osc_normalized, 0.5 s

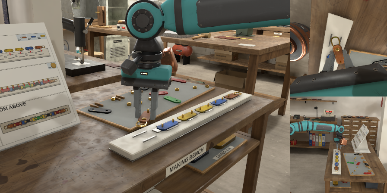R 773 101 68, 0 0 -100, 99 17 0, 27. Camera 512 704 333, 38 -87 -32, -91 -41 2

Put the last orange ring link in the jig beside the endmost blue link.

[-0.039, 0.138, -0.031, 0.006, 0.006, -0.528, 0.60]
